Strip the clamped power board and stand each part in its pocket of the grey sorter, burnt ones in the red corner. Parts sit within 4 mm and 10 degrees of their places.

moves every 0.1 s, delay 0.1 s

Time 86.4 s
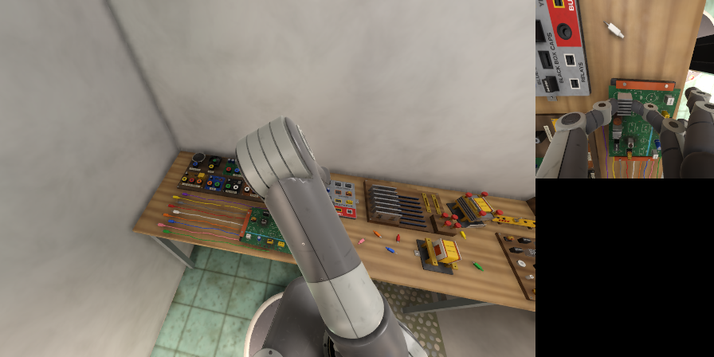C554 R539703354499600497478497402016t500479675i530604672m500519677r470604672e504557306 E526553

R546500548500499500500
R546500547i500496501r500496502
R546500547501499500500
R546500548
R546500548501499500500
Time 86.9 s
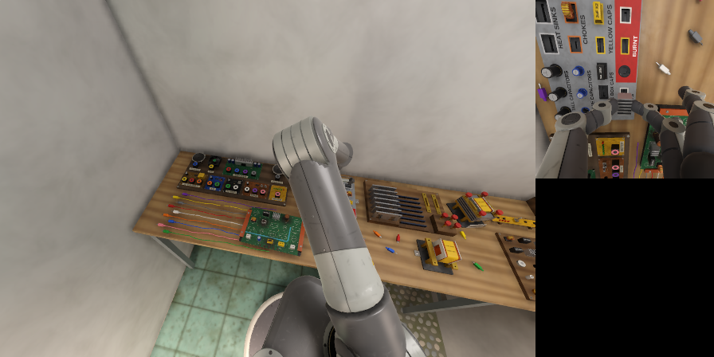C554 R564703381499600496480496402016t500479675i530595676m500519677r470596676e518570323 E526553

R545500548501498500500
R545502547
R539509541
R531517533
R517523520502499500500
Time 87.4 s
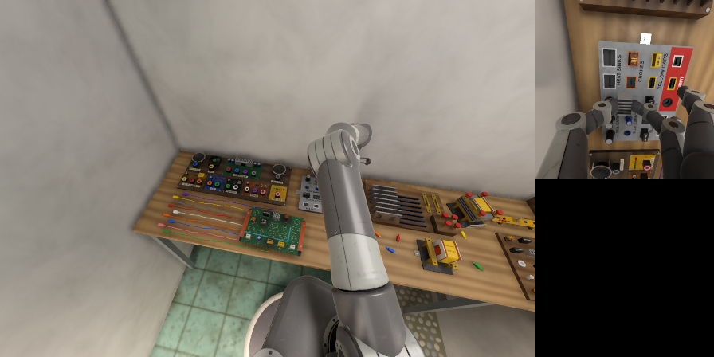C554 R588704406499600495482495402016t500479675i530594676m500519677r470595677e540590336 E526553

R506525508
R500521501
R498514500
R499507500
hold
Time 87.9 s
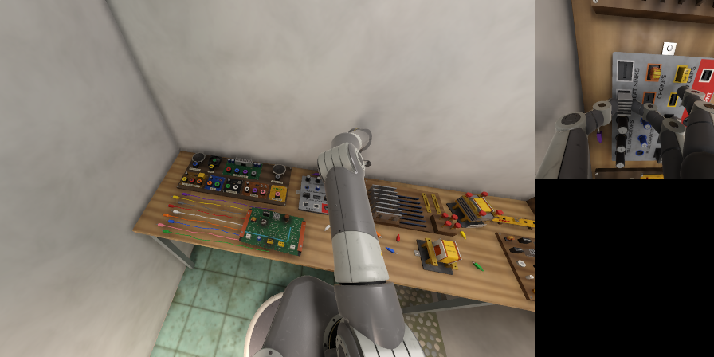C554 R592715412499600496483496402016t500479675i530594676m500519677r470595677e547601339 E526553

R500500500
hold
Ri500504499r500504498
Ri500514493r500516491
Ri500516491r500516491
Ri500516490r500516490
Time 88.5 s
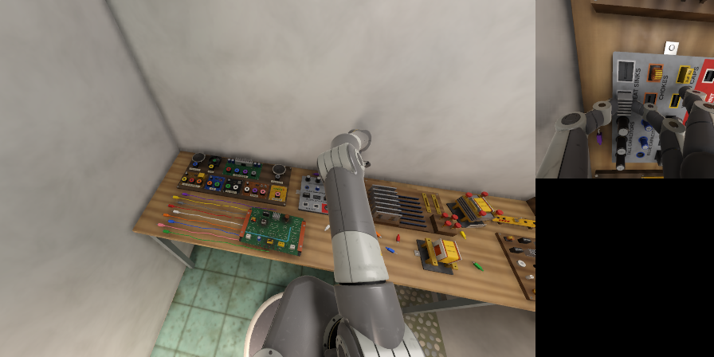C554 R592716412499600497483497402016t500479675i530599674m500519677r470599675e547602339 E526553

Ri500515489r500515489
Ri500513491r500515489
Ri500510493r500512491
Ri500506495r500507494
Ri500504496
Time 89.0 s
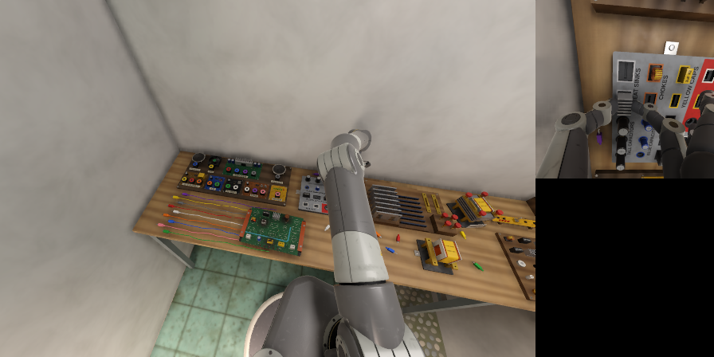C554 R592716412499600497483497402016t500479675i530622659m500519677r470624658e547602339 E526553

hold
hold
R500502500499501500500
R500503500
R500505500
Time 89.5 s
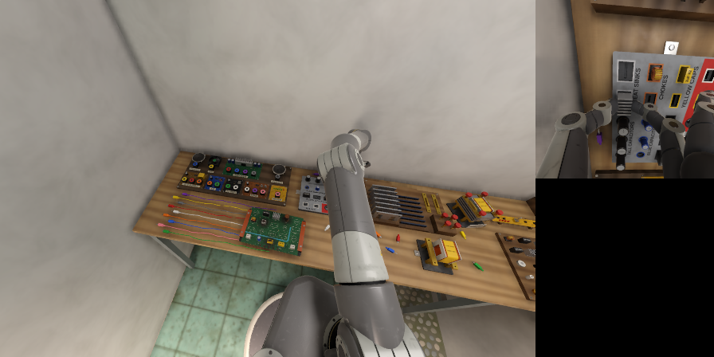C554 R592716412499600496482496402016t500479675i530621660m500519677r470622659e547602339 E526553

R500506499
hold
hold
hold
R500500500t500513495i500503497m500478491r500503497
R500501500t500499500i500501500m500499500r500501500
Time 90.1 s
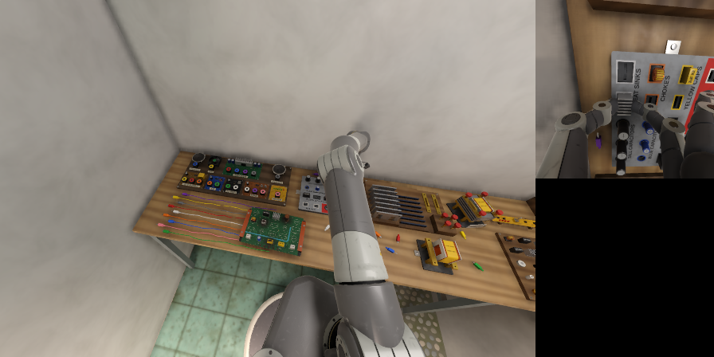C554 R592718412499600496482496402016t500479675i530621660m500519677r470622659e547604340 E526553

Rt500498500m500501500
Rt500498500i500501499m500502500
Rt500497500i500500501m500503500r500500501
Ri500498502r500501500
Ri500499501
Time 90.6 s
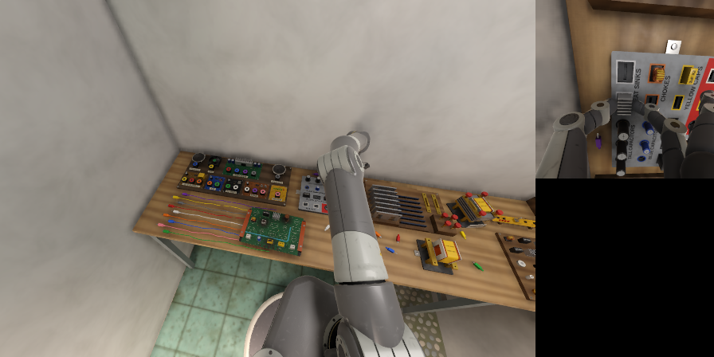C554 R592719412499600496482496402023t500475675i530622660m500522678r470623658e547604340 E526553

R500497500i500502498m500502500
R500490500t500499500i500504496m500502500r500502498
R499481500t500499500i500504496m500502500
R497471498i500505496
R488466493m500501500r500501499
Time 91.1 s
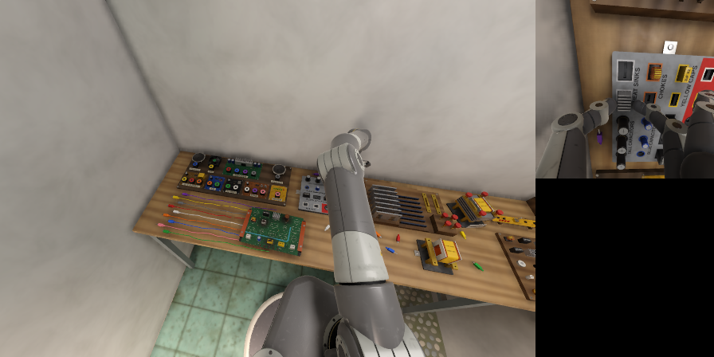C554 R592715411499600496482496402028t500473676i530619662m500524678r470624658e546601339 E526553

R471472483t500499500
R455481474500501500500i500504496
R446491469
R445497468499501500500i500503497
R445500468i500504496
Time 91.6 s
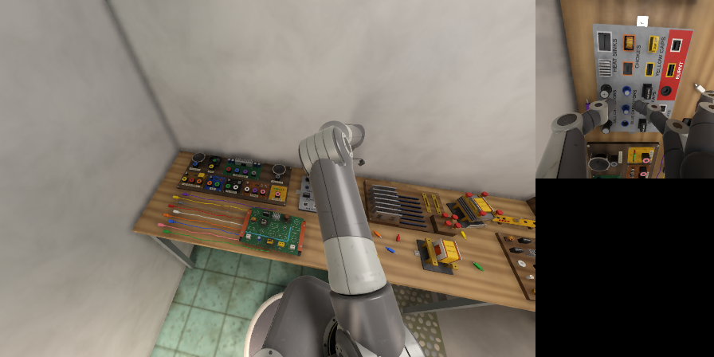C554 R575702401499600497481497402029t500472676i530622660m500525678r470624657e529581332 E526553

R445500468499501500500i500503497
R445500468499501500500
R446500469499501500500
R446500469
R445500468i500503497
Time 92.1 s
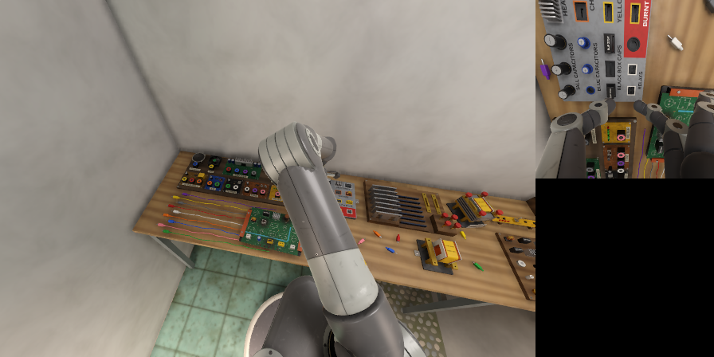C554 R545702383499600497479497402030t500472676i530620661m500525678r470624657e508570319 E526553

R445500468499501500500
R446503469
R449508470500501500500i500503497
R457514475
R476523486i500503497
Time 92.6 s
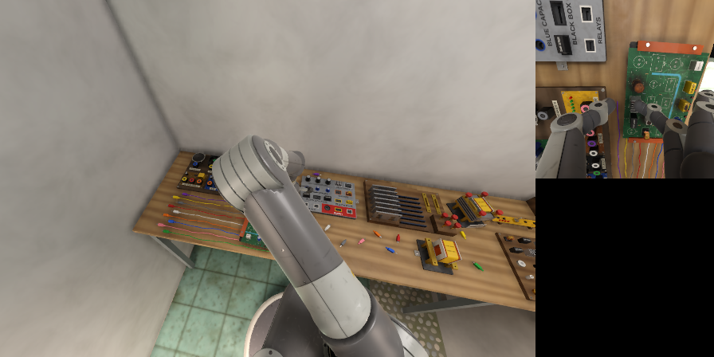C554 R515704365500600497478497403030t500472676i530619662m500525678r470624657e491564302 E526553

R492527495i500503497
R500522500i500503497
R501514500
R500509500i500505496
R500506500
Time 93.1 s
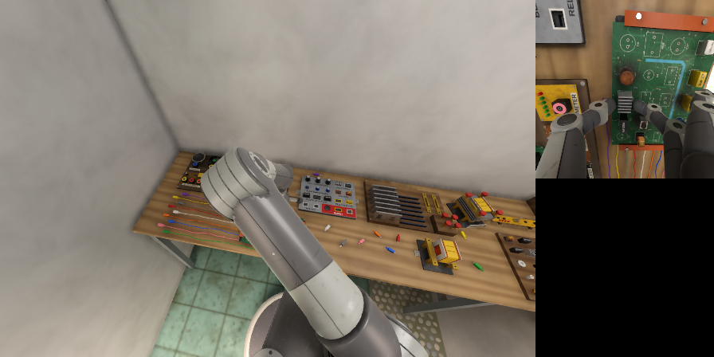C554 R509715361500600497477497403030t500472676i530616665m500525678r470625657e487571303 E526553

hold
Ri500505496
Ri500505496
hold
Rt500504500m500495500
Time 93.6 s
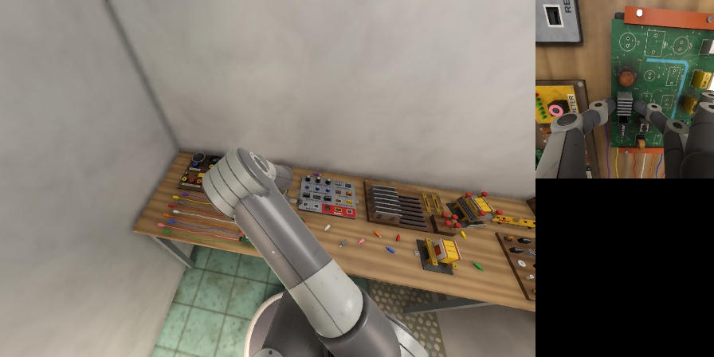C554 R509716361499600497477497403030t500472676i530622660m500525678r470625657e487572304 E526553

hold
Rt500504500m500495500
Rt500504500m500495500
Rt500504500m500499500
Rt500502499m500495498
Rt500512495i500496503m500479491r500495504
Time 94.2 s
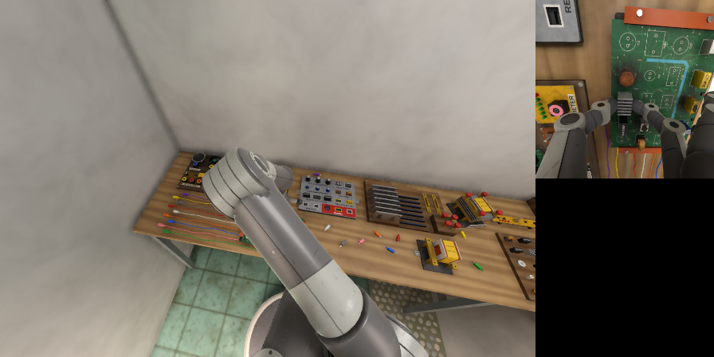C554 R509716361499600497477497403021t500477676i530625657m500521679r470625657e487572304 E526553

Rt500522490i500493506m500465482r500493506
R500498500t500526487i500493506m500459477r500493506
R500493500t500526488i500492506m500460478r500492506
R500487500i500492506r500492506
R500478500i500492506r500492506
R501473500i500492505r500492505
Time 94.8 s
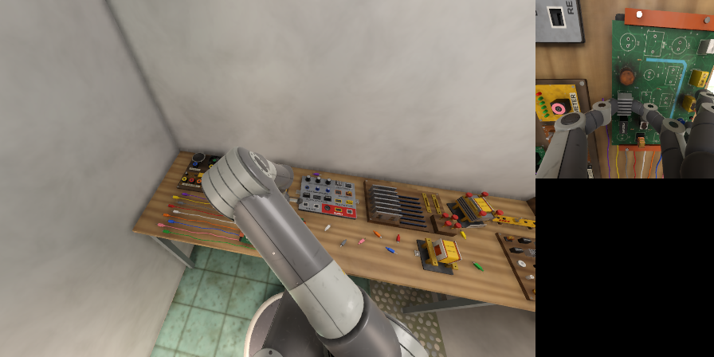C554 R509714361499600497477497403016t500478675i530615665m500518677r470614665e487570303 E526553

R504466502i500492505r500492505
R513463506i500492505r500492505
R531469514i500492505r500492505
R547480522499499500500i500492504r500492504
R555491526i500495502r500495502
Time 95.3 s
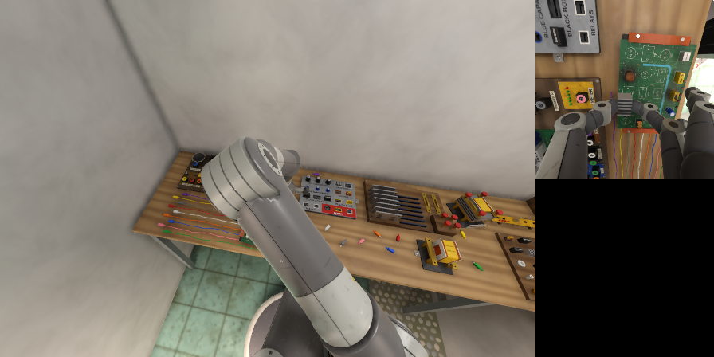C554 R515696365499600497478497403016t500478675i530603672m500518677r470603673e492560299 E526553

R557497527500499500500
R557500527i500497501r500496501
R557500527500499500500
R556500527
R556500526501499500500
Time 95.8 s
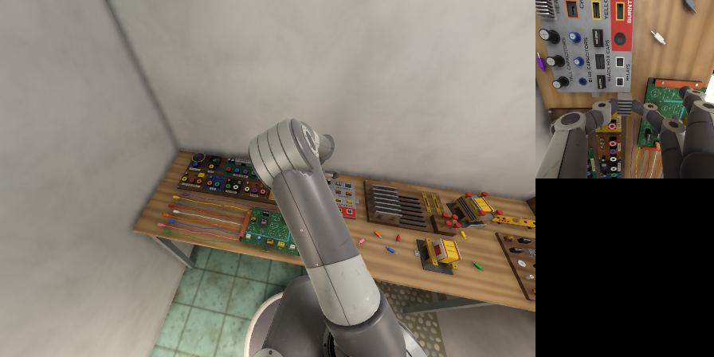C554 R546694380499600496480496402016t500478675i530596675m500518677r470595676e508564315 E526553

R556500526501499500500
R557500527
R557500527
R556500526501499500500
R556500526
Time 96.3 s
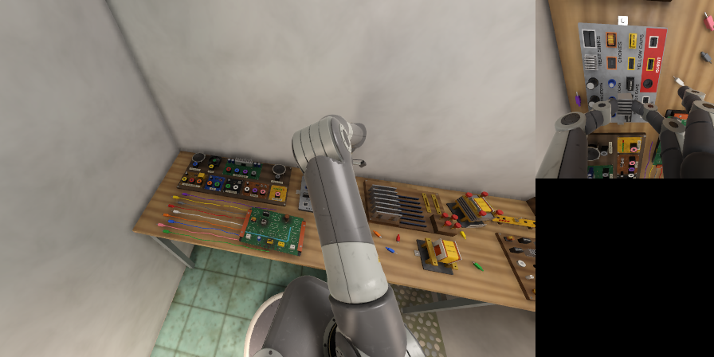C554 R577694395499600496481496402016t500478675i530596676m500518677r470594676e529574329 E526553

R555504526501499499500
R551514524
R539524519
R520534510501500500500
R504538503
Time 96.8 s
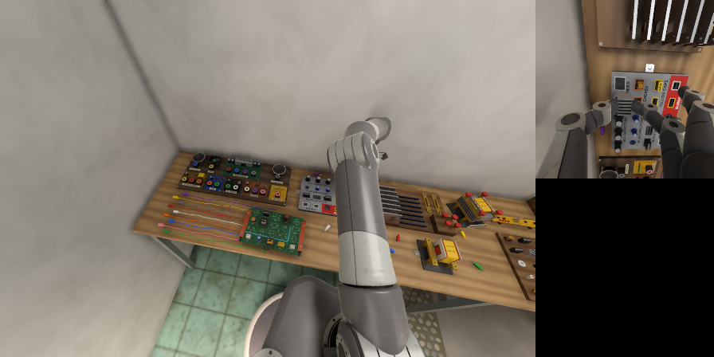C554 R604700408499600495483495402016t500478675i530596676m500518677r470594676e552592337 E526553

R497532500
R498523500
R500515500
R500510500
hold
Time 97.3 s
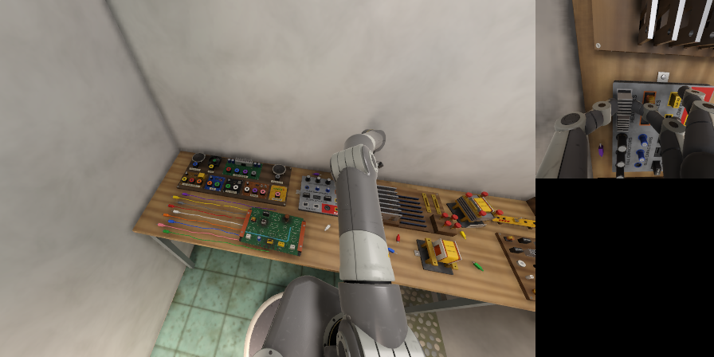C554 R606715409499600496483496402016t500479675i530596676m500518677r470594676e555603339 E526553

hold
hold
hold
R499501499
R499503499
R500505500
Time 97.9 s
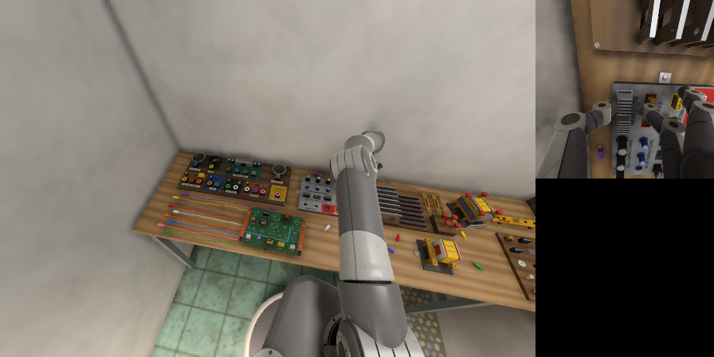C554 R605716409500600496483496402016t500479675i530596676m500518677r470594676e555603339 E526553

R500506500499500501500
hold
hold
hold
hold
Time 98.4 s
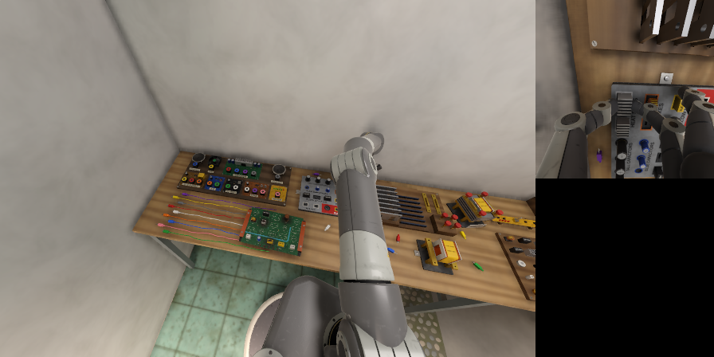C554 R605718409499600495483495402016t500479675i530596676m500518677r470594676e556605339 E526553

Rt500520492m500469486
R500501500t500507498m500489496
Rt500499500m500501500
Rt500498500m500502500
Rt500497500m500502500
Rt500497500
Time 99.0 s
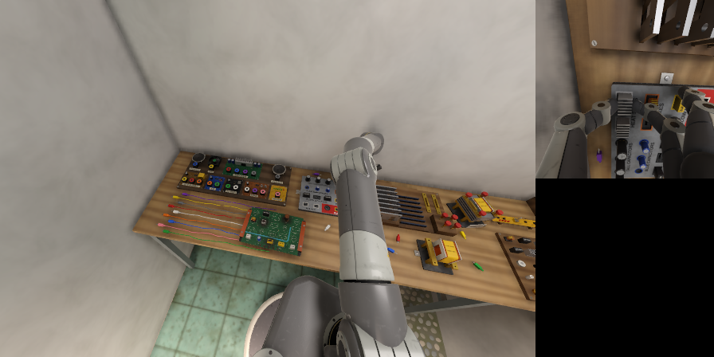C554 R605719409499600496483495402021t500477675i530596676m500521678r470594676e556605339 E526553

Ri500502499m500502500r500502499
R500494500
R500487500i500512494m500502500r500512494
R500476500t500499500i500517490m500502500r500516491
R500466499i500516490r500521488
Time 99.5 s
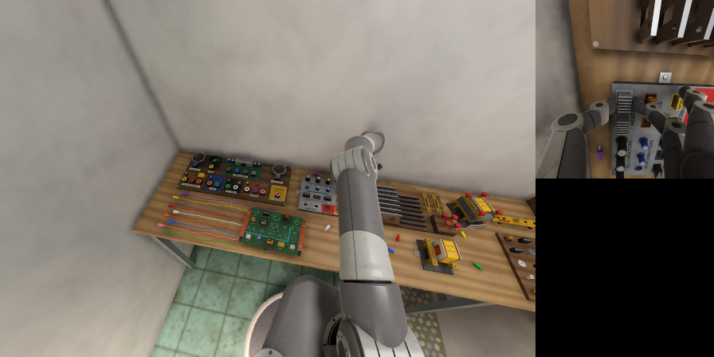C554 R605716409499600496483496402026t500474675i530599674m500523678r470597675e556603339 E526553

R494458496500499500500t500499501i500516489r500515490
R485455490500497500500t500499501i500512492m500501500r500511492
R470466481500494500500i500509493r500509493
R455483472499491500500i500505496
R447496467499489500500i500503497
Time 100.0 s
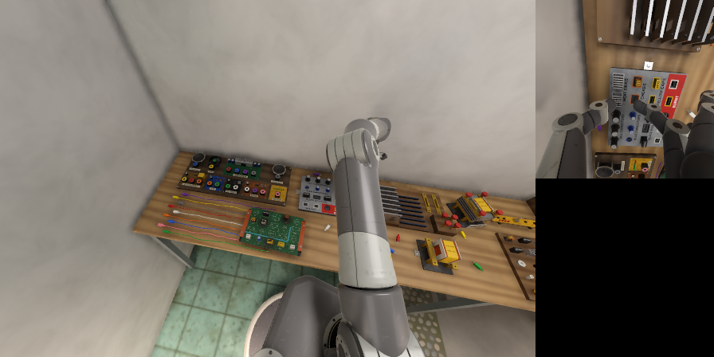C554 R598696405499600497487497401029t500473676i530622659m500525678r470620661e546584335 E526553

R446499466499487499500
R446500466499487500500i500503497r500501499
R446500466499487500500i500503497
R447500466499487500500
R447500466499487500500i500504496
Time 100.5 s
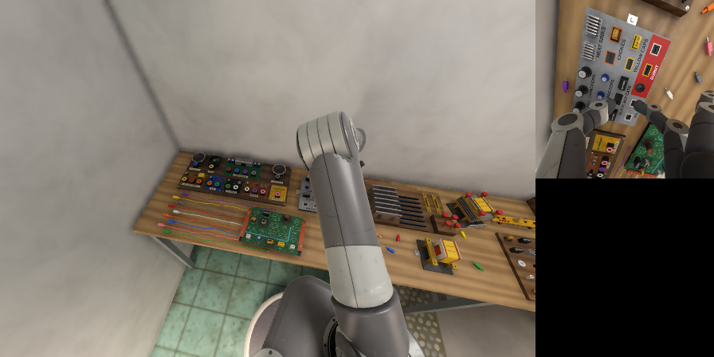C554 R570695386500600497511497401029t500473676i530622659m500525678r470625657e526565323 E526553

R446500466499488500500
R446500467499488500500
R447500467499487500500
R447500467499487500500
R447500466499488500500
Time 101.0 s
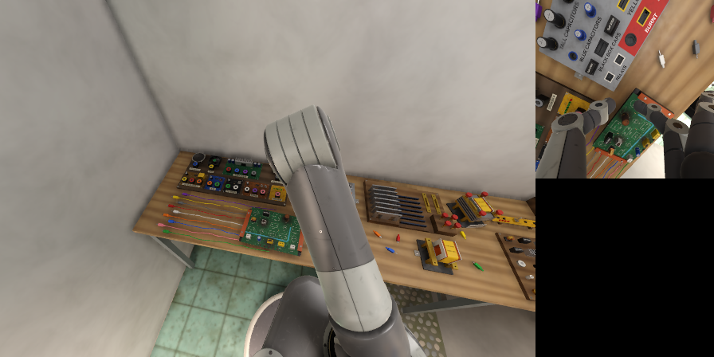C554 R541695367502600497535497406029t500473676i530622659m500525678r470625657e511553308 E526553

R447500466499488501500
R447500467500487501500
R447500467500487500500
R447501467500488500500
R448504467499488500500
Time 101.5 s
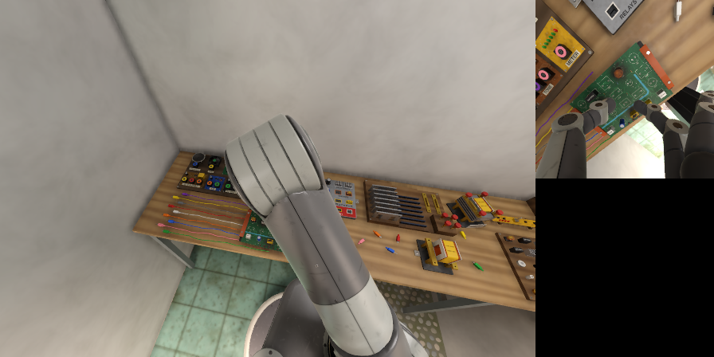C554 R511695348502600498556497417029t500473676i530622659m500525678r470625657e500546291 E526553

R454516471499488500500
R463531477500489500500
R477537486500492501500
R491534495500496501500
R500526499500498501500
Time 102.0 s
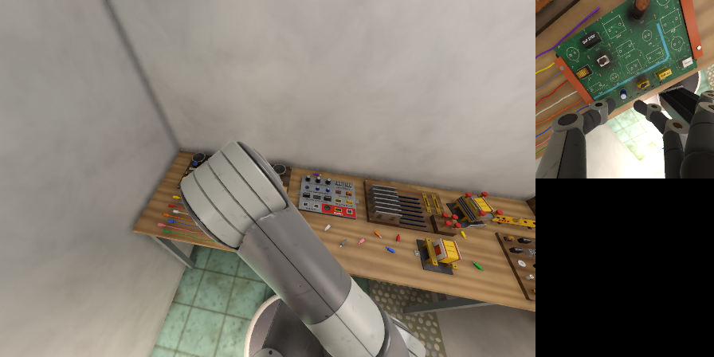C554 R490706334503600498572496431029t500473676i530622659m500525678r470625657e490551286 E526553

R502518500
R501511500
R500507501
hold
R500501500
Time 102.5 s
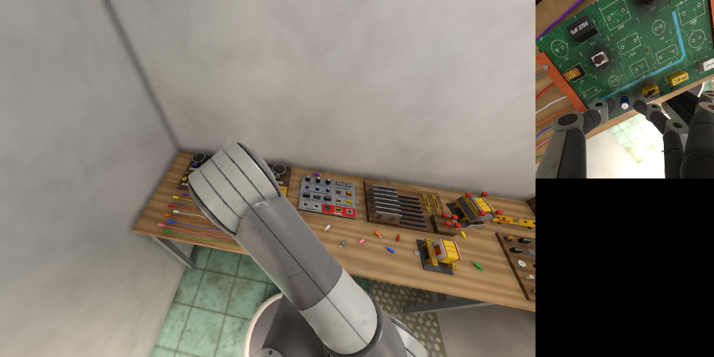C554 R489716334503600498573497432029t500473676i530622659m500525678r470625657e488558292 E526553

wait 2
Rt500502500i500503497m500498500
Rt500506500m500495500
hold
Rt500506500i500503497m500495500
Rt500506500m500495500
